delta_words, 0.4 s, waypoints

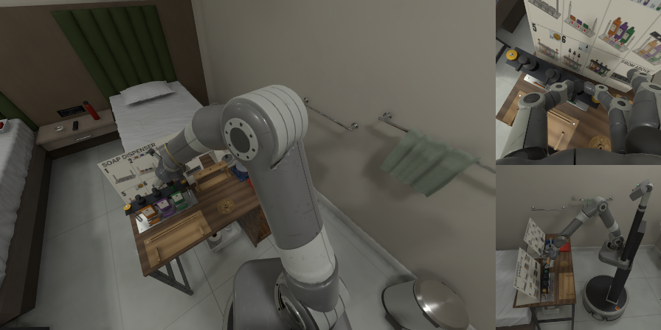R -363 614 487, -47 83 30, 52 -1 85, 14, tips 0 -19 175, 30 94 176, 0 18 177, -30 94 176. Base. Camera 822, 0 74 68, 100 0 0

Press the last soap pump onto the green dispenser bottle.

R down 15 away 1 tipaway 0 close 14t500517493i500500500m500473487r500500500 B500500500
